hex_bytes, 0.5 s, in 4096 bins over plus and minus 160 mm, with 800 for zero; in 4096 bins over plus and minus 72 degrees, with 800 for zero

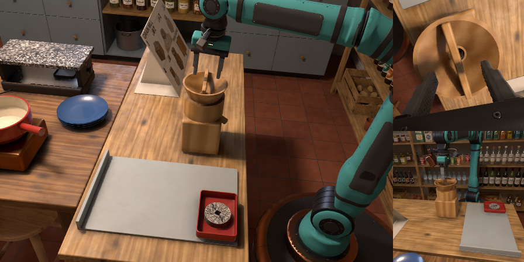R 64 570 970, -5 100 2, -99 -5 16, 62. Camera 860, 3 64 77, 100 -5 0

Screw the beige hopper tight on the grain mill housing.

8356FB5D05787658016F4
